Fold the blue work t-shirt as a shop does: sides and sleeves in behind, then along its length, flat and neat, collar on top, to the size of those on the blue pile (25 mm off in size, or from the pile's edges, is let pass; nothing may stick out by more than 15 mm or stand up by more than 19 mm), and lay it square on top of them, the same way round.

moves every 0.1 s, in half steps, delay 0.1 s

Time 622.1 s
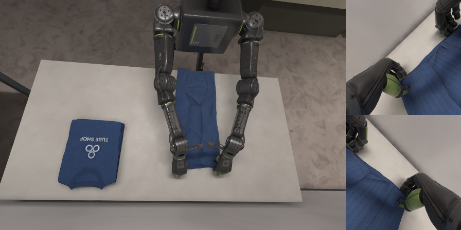C571 R531732249499600504514504401021t515529625i521566625m504564625r487564621l472566609e506675344 L581730250500600502514498599026t514475625i521435625m504434625r487438622l472433609e613675344

R499500510t500506500i500496500m500495500r500495500l501494500 L501500509t501494500i500505500m500504500r500506500l500505500
R501500509t500506500i500495500m500495500r500495500l501494500 L501502509t501494500i500505500m500504500r500506500l500505500
R499500508498500499500t500507499i500495500m500495500r500495500l500494500 L501500509497500501500t501494500i500505500m500504500r500506499l500506500
R499500508t500507499i500495500m500495500r500495500l500495500 L501500509t501494500i500505500m500504500r500506499l500506500
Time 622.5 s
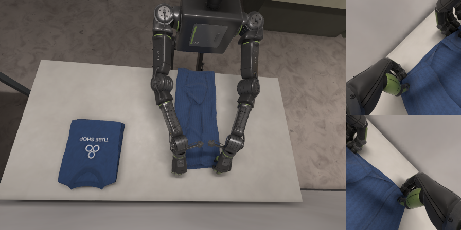C571 R531732250499600503514503401010t515534625i521560625m504558626r487558622l473558609e503677344 L581730251500600501514499599015t514469625i521440625m504439625r487446622l472439609e615677345

R499500508t500507500i500495500m500495500r500495500l500495500 L501502509t500494500i500505500m500504500r500506500l500506500
R499500508i500495500m500494500r500495500l500494500 Lt500493499i500505500m500504500l500506500
R499500508t501507499i500494500m500493499r500495500l500495500 L501502509t500493499i500506500m500505500l501506500
R501502509498500499500t501508499i500493500m500492499r500495500 Lt501493499i500506499m500505500l501505500
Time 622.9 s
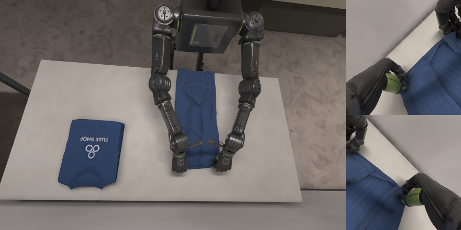C571 R531732251500600503514503401002t514538626i521556626m504554627r487552622l472551610e500679345 L581730252500600501514499599004t514464625i521446626m504444625r487452622l472447610e617678346

R501502509t501504498i500492498m500497498r500496500 L501502509498500499500t501494500i500507498m500505500
R499502508t501508498i500494498m500496498 Lt501498499m500505499
Rt501515496i499493498m501494497 Li500502499m500506499
Rt502522494i499492497m501492497 Lt501495499m500502499
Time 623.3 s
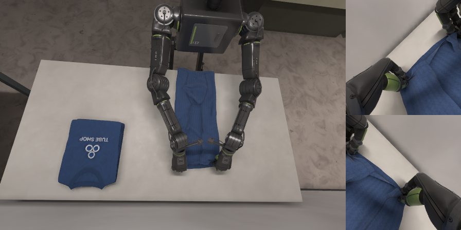C571 R531732252500600502514502401001t514536626i522551626m504552627r487547622l472549609e499680346 L581729252500600500514500599000t515463625i521448626m504448626r487452622l473451610e619679346

Rt502523492i499490496 Lt501488497i499505498m500502498
L500502506t502483495i499508497m500503498
Lt502481493i499510496m500505497
R501502503
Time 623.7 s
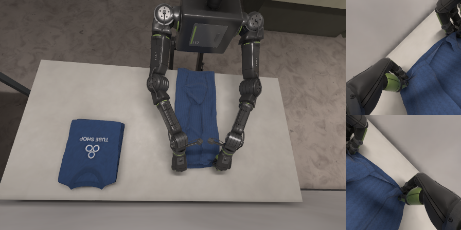C571 R531732252500600502514502401000t515538626i522553626m504553628r487547622l472549609e499680346 L581730253500600500514500599000t514462625i521447626m504447626r487453622l473451610e619679346

hold
R501492504498500499500 L501494504497500501500t502482494e509496499
R500482506494500500500 L502484507496498501500
R499472508492500499500 L503474510494498500500
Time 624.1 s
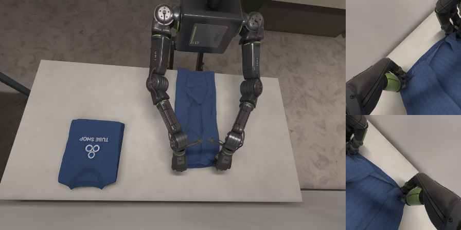C571 R531731252500600500514500401000t515538626i522553626m504553628r487547622l472549609e497681346 L581728253500600498514502599000t514461625i521447626m504447626r487453622l473451610e621679346

R500466513490500499500e469504504 L500468511493500502500
R500462511490500499500 L500464511493500502500
R499462510491500497500 L501466509491500501500
R499466508492500497500 L500470506491500501500
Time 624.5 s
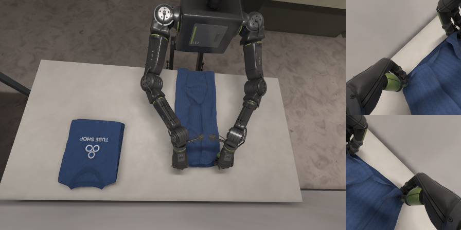C571 R531723254501600492514492401000t515538626i522553626m504553628r487547622l472549609e490682348 L581722254499600492514508599000t514461625i521447626m504447626r487453622l473451610e627680347

R500474506494500500500 L500476506
R501484504 L501484504497500501500
hold
hold
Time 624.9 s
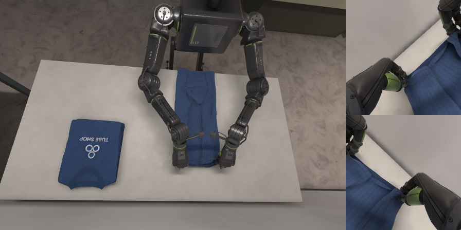C571 R531720254501599490514490401000t515538626i522553626m504553628r487547622l472549609e488682348 L581719255498599490513510599000t514461625i521447626m504447626r487453622l473451610e629680348

hold
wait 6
R500482506498500499500 L501480504498502499500
R500464511496498499500 L501464509496502499500
R499452515496498499500 L502452513496502501500
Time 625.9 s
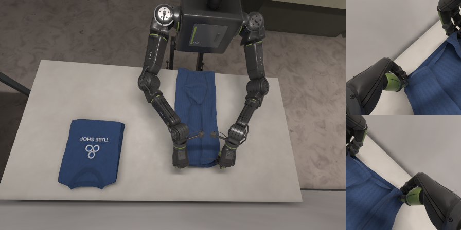C571 R531718255501599489514489402000t515538626i522553626m504553628r487547622l472549609e486682349 L581716255498599489515511598000t514461625i521447626m504447626r487453622l473451610e631679348

R498448516496498499500 L503450516496502501500
R500444519494498500500 L502444518496502501500
R499440521494498500500 L502440520495502502500
R500438525494498498500 L500438523495502502500
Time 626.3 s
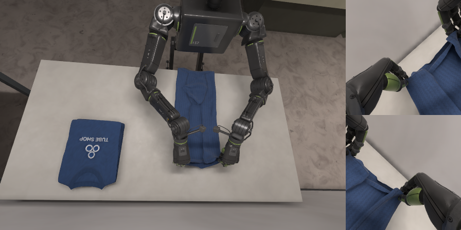C571 R531707258502599485516485402000t515538626i522553626m504553628r487547622l472549609e482680349 L581705258498599485516515598000t514461625i521447626m504447626r487453622l473451610e635677348

R499438527496498499500 L501438526494502500500e523482502
R499440532496498499500 L500438530494502500500e523480502
R501442534496498499500 L501442532496502501500e521480501
R500444536496500501500 L501444534496500501500
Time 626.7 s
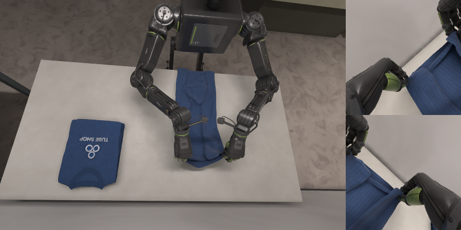C571 R531693264503598481517481403000t515538626i522553626m504553628r487547622l472549609e477678350 L582692264497598481517520597000t514461625i521447626m504447626r487453622l473451610e641673349

R499448538496500501500e480484502 L502448537496500501500
R501454539496500499500 L499452538496500501500
R502458537496500499500 L500456536497500501500
R499464532496500499500 L499462532497500501500
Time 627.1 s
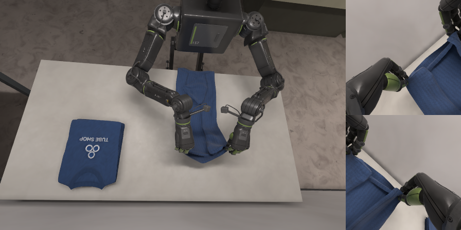C571 R531683271504597478517477404000t515538626i522553626m504553628r487547622l472549609e473675350 L582682272496597477517523596000t514461625i521447626m504447626r487453622l473451610e645670350

R500472525 L501470528
R501482515 L500482517
hold
R501498503
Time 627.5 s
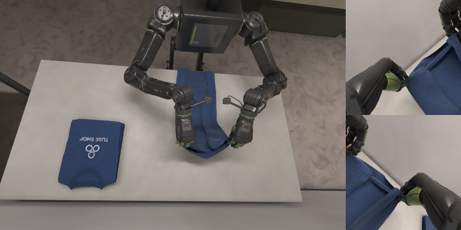C571 R531678276504597476516476404000t515538626i522553626m504553628r487547622l472549609e472674350 L582677276496597476517524596000t514461625i521447626m504447626r487453622l473451610e646669350

hold
hold
hold
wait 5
R500490513498500499500 L500490513497500501500
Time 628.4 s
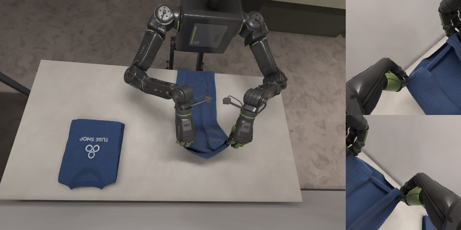C571 R531678276504597477516476404000t515538626i522553626m504553628r487547622l472549609e472674350 L582677276496597477517524596000t514461625i521447626m504447626r487453622l473451610e646669350

R500482523 L500482523
R499478532496500501500 L502478530496500499500
R500476536 L501476534496500499500
R500476542498500499500 L501474539497500501500
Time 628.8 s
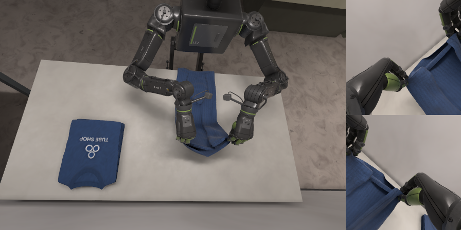C571 R531675280504597474517474405000t515538626i522553626m504553628r487547622l472549609e470674351 L582674281496597474517526595000t514461625i521447626m504447626r487453622l473451610e648669351

R499474544496500499500 L500472542497500501500
R500474547496500499500 L500474547496500501500
R501476551496500499500 L502476549496500501500
R500478553 L501478551496500501500
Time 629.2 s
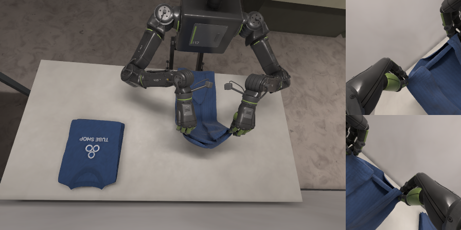C571 R532669290505596472516471406000t515538626i522553626m504553628r487547622l472549609e468674352 L582668290495596471517529594000t514461625i521447626m504447626r487453622l473451610e651668352

R498480552496500499500e485492505 L500478553
R498480552 L501480551497500501500
R500484553497500501500 L499482551496500501500e513490505
R502486549496500501500 L500484549
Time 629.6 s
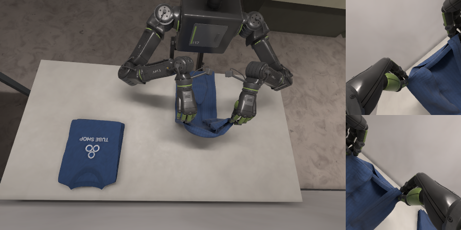C571 R531666301506595469516468407000t515538626i522553626m504553628r487547622l472549609e465672353 L582664301494595469516532593000t514461625i521447626m504447626r487453622l473451610e654667354

R501486545 L500486547498500499500
R501488540498500499500m500491495 L501490540
R501492534 L499492534497500501500
R500496519 L499494521
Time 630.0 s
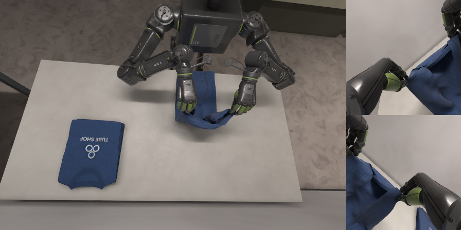C571 R532663310506594466516466407000t514538626i522553626m503553627r487547622l472549609e465672353 L582662310494594467516534593000t514461625i521447626m504447626r487453622l473451610e655666354

Rt502521493
hold
hold
hold
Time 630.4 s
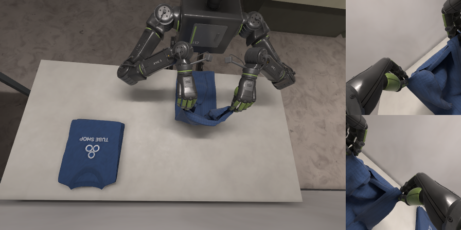C571 R532663312506594467516466407000t514538626i522553626m503553627r487547622l472549609e465672353 L582662312494594466516534593000t514461625i521447626m504447626r487453622l473451610e655666354

hold
R500496500 L500498500 B499500500
R501496498 L499498497 B498500500
R501498498 L499498496 B497500500
R501498496 L501496496 B496500500
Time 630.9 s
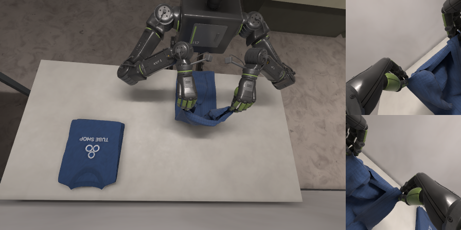C571 R532663311506594467516466407000t514538626i522553626m503553627r487547622l472549609e465672354 L582662311494594466516534593000t514461625i521447626m504447626r487453622l473451610e655666355

R500498494 L500496494 B495500500
R501498492 L501498492 B495500500
R500498489 L500498489 B494500500
R500498487 L500498487 B493500500
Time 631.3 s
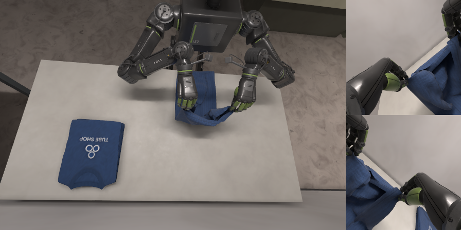C571 R532663312506594467516466407000t514538626i522553626m503553627r487547622l472549609e465672356 L582662311494594466516534593000t514461625i521447626m504447626r487453622l473451610e655666357

R500498487 L500498487 B492500500
R500496487 L500498487 B492500500
R499496485498500499500 L501498485 B491500499
R500498481 L502498484 B490500499
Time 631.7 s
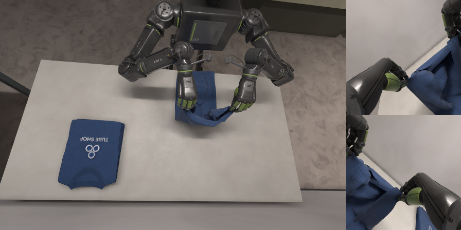C571 R532663311506594466516466407000t514538626i522553626m503553627r487547622l472549609e465672360 L582662311494594466516534593000t514461625i521447626m504447626r487453622l473451610e654666360

R500500481 L500498481 B489500500
R500498481 L500498481 B489500500
R501496479 L501498479 B488500500
R502496477 L500498477 B488500500
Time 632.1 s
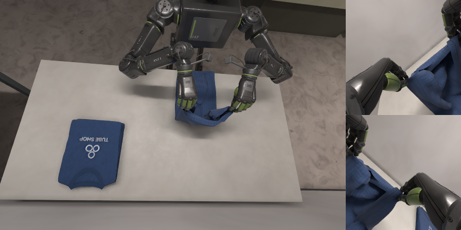C571 R532663311506594466516466407000t514538626i522553626m503553627r487547622l472549609e466672364 L582662311494594466516534593000t514461625i521447626m504447626r487453622l473451610e653666365

R500498477 L500498477 B487500500
R500498477 L500498477 B487500499
R500498475 L500498475 B486501499
R501496473 L500496475 B485501500
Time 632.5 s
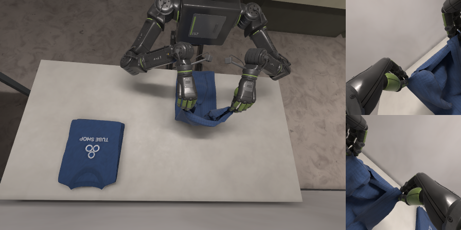C571 R532663311506594466516466407000t514538626i522553626m503553627r487547622l472549609e467672369 L582662311494594466516534593000t514461625i521447626m504447626r487453622l473451610e652666370

R501498473 L503498473 B485500500
R500498475 L503498473 B485500500
R499498472 L500498470 B484500500
R501498468 L498498470 B484500500
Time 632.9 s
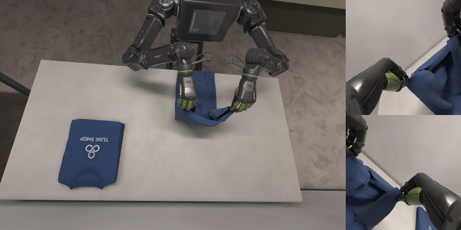C571 R532663311506594466516466407000t514538626i522553626m503553627r487547622l472549609e469671375 L582662311494594466516534593000t514461625i521447626m504447626r487453622l473451610e650666376

R502496471 L500496470 B484500499
R500496470 L502496471 B484500499
R501498468 L502498469 B483500500
R501498468 L500498470 B483500500
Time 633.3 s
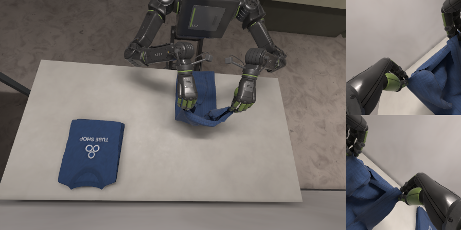C571 R532663311506594466515466407000t514538626i522553626m503553627r487547622l472549609e471670381 L582662311494594466516534592000t514461625i521447626m504447626r487453622l473451610e648665381

R500496470e508488494 L500498470e491492495 B483500500
R501496468 L501498468 B483500500
R501498468 L501498468 B483500500
R501498468 L501500468 B483500499
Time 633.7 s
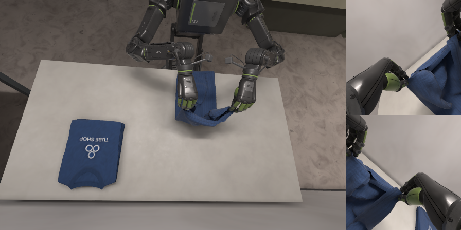C571 R532663311506594467515466407000t514538626i522553626m503553627r487547622l472549609e474668387 L582662311494594466516534593000t514461625i521447626m504447626r487453622l473451610e645664387

R501496468498498499500 L501498468 B483500499
R501498468 L501496468 B483501500
R500498470 L500498470 B483501500
R502496469 L502498471 B483500499
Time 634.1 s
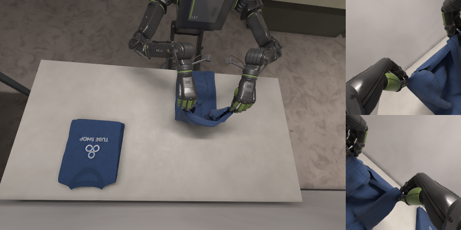C571 R532663311506594466516466407000t514538626i522553626m503553627r487547622l472549609e477667393 L582662311494594466517534592000t514461625i521447626m504447626r487453622l473451610e642662393

R502496469 L502498471 B483500499
R500496470 L498496470 B483500500
R499498472 L500498470 B484500500
R499498472499500502500 L501498473 B484500500
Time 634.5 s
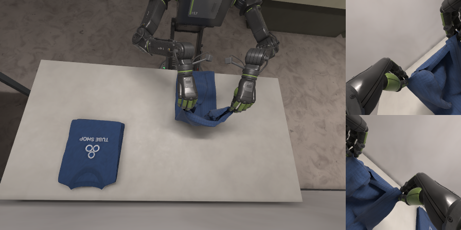C571 R532663311506594466516466407000t514538626i522553626m503553627r487547622l472549609e480664399 L582662311494594466517534592000t514461625i521447626m504447626r487453622l473451610e638661399

R502498471 L501498473 B485500500
R501496473 L501498473 B485500500
R500496475 L500498475 B486500499
R500496477 L500498477 B486500499
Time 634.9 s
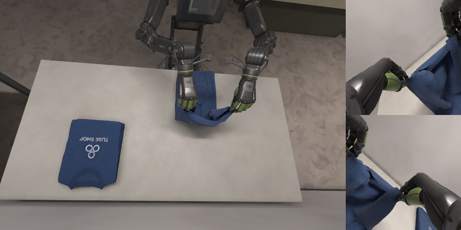C571 R532663311506594466516466407000t514538626i522553626m503553627r487547622l472549609e485662404 L582662311494594466517534592000t514461625i521447626m504447626r487453622l473451610e634659404

R500498477 L500496477 B486500500
R500498477 L500498477 B487500500
R501496479 L501498479 B488500500
R501496479 L501498479 B488500500
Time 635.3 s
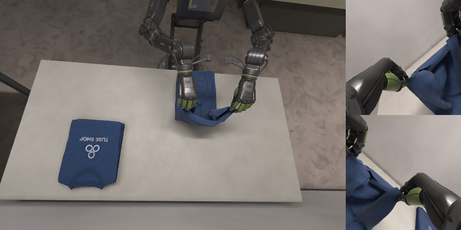C571 R531663312506594466516466407000t514538626i522553626m503553627r487547622l472549609e489659409 L582662311494594466517534592000t514461625i521447626m504447626r487453622l473451610e629657408

R499498478 L500498481 B488500500
R500496483 L499496485 B489501500
R501496485 L501496485 B490501500
R501498485 L501498485 B491500499
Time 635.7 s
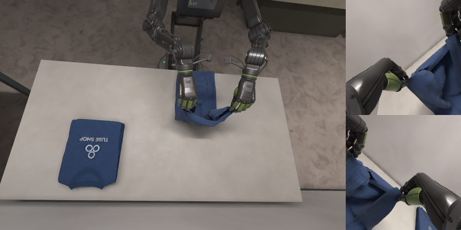C571 R532663312506594466516466407000t514538626i522553626m503553627r487547622l472549609e493656413 L582662312494594466517535592000t514461625i521447626m504447626r487453622l473451610e625654412

R501498485 L501500485500498500500 B492500499
R498496487 L498498487 B493500500
R500498489 L500496489 B493500500
R501498492 L501498492 B493500500
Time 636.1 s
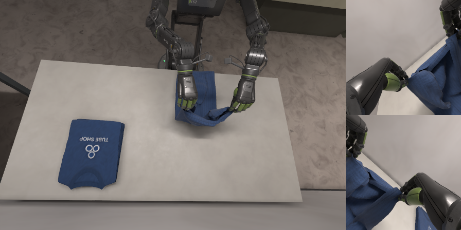C571 R532663311506594466516466407000t514538626i522553626m503553627r487547622l472549609e497653416 L582662311494594466516534593000t514461625i521447626m504447626r487453622l473451610e621651415

R499496496 L499498496 B494500500
R501494496 L501496496 B496500500
R499498496 L499498496 B497500500
R499500496 B497500500
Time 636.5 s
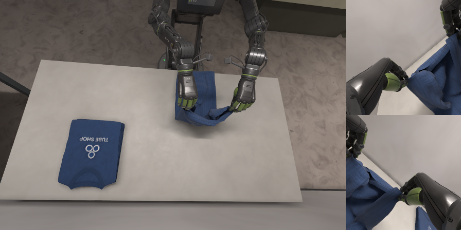C571 R532663312506594466516466407000t514538626i522553626m503553627r487547622l472549609e499651417 L582662311494594466516534592000t514461625i521447626m504447626r487453622l473451610e618650417

L500498500
L501496503 B499500500
R499496504
hold
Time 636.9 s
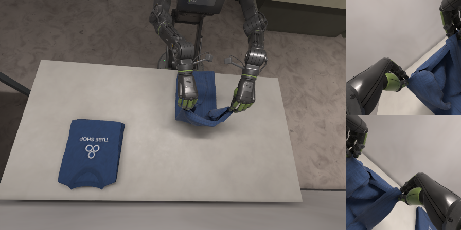C571 R532663312506594466516466407000t514538626i522553626m503553627r487547622l472549609e500651418 L582662311494594466516535592000t514461625i521447626m504447626r487453622l473451610e618649417

hold
hold
hold
R500498506 L500496506
R499498508 L501496509 B501500500
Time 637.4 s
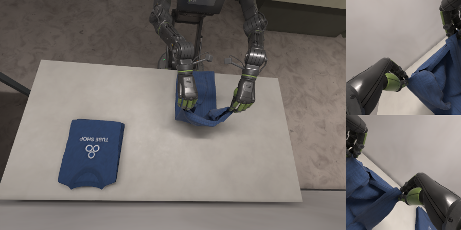C571 R532663311506594466516466407000t514538626i522553626m503553627r487547622l472549609e500651418 L582662311494594466516535592000t514461625i521447626m504447626r487453622l473451610e618649417

R499498510 L500498511 B503500500
R499498510 L500498511 B504500500
R499500510 L501498509 B504500500
R500498513 L500498513 B505500500
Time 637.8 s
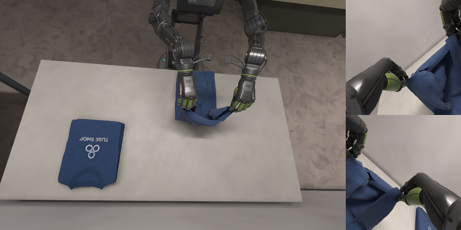C571 R531663312506594466516466407000t514538626i522553626m503553627r487547622l472549609e498652417 L582662311494594466516535592000t514461625i521447626m504447626r487453622l473451610e620651416

R500496517 L498496516 B506500500
R500496519 L500496517 B507500500
R500498519 L502498518 B507500500
R500500519 L500498519 B508500500
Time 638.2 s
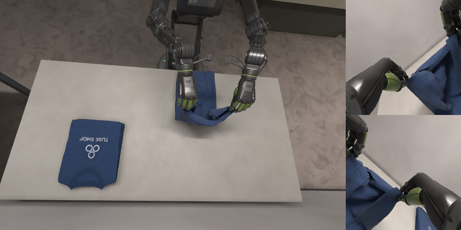C571 R531663312506594466516465408000t514538626i522553626m503553627r487547622l472549609e494655414 L582662311494594466516535592000t514461625i521447626m504447626r487453622l473451610e623653414

R501498522 L501496522 B509500500
R499496521 L500496523 B510500500
R500498523 L500498523 B510500500
R500498525 L500498523 B511500500
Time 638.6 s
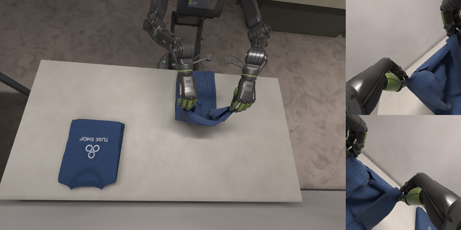C571 R531663312506594466516466407000t514538626i522553626m503553627r487547622l472549609e491658411 L582662311494594466516535592000t514461625i521447626m504447626r487453622l473451610e627656410

R499498527 L500496525 B511500500
R501498528 L501496528 B512499500
R501498528 L500496530 B513499500
R499496527 L498496529 B514500500
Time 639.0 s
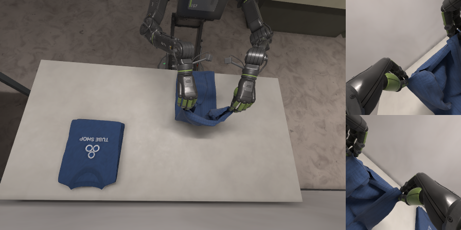C571 R531663312506594466516465408000t514538626i522553626m503553627r487547622l472549609e487661407 L582662312494594466516535592000t514461625i521447626m504447626r487453622l473451610e631659406

R498500529 L499498527 B514500500
R499498532 L502498530 B514500500
R501496532 L501496532 B515500500
R501498534 L499496534 B515500500
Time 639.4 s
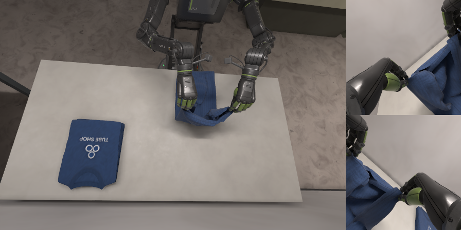C571 R531663312506594466516465408000t514538626i522553626m503553627r487547622l472549609e483664402 L582662311494594466516535592000t514461625i521447626m504447626r487453622l473451610e635661401

R501498534 L501498532 B515500500
R499498534 L499498534 B516500500
R499498534 L500496536e519502507 B517500500
R501498534 L501498534 B517500500
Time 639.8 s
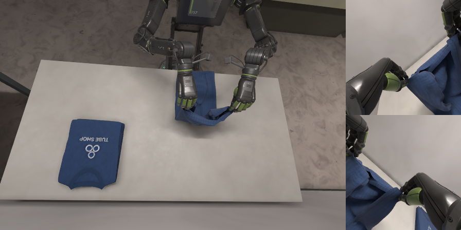C571 R531663312505594466516465408000t514538626i522553626m503553627r487547622l472549609e479667396 L582662312494594466516535592000t514461625i521447626m504447626r487453622l473451610e640663396

R500498536e483504507 L501498534 B516500500
R500498536 L500496536 B517500500
R499498538 L499496538 B517500500
R500498536 L500496536 B517499500
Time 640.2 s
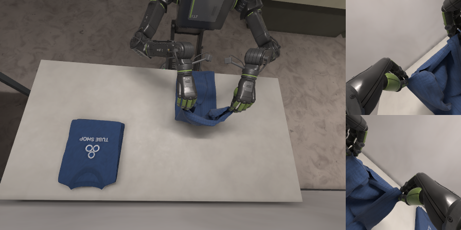C571 R531663312505594466516465408000t514538626i522553626m503553627r487547622l472549609e475668391 L582662312494594466516535592000t514461625i521447626m504447626r487453622l473451610e643664390

R500498536 L499498534 B517499500
R498496535501500498500 L498496535 B517500500
R498498535 L500498536 B517500500
R502498537 L502498537 B517500500
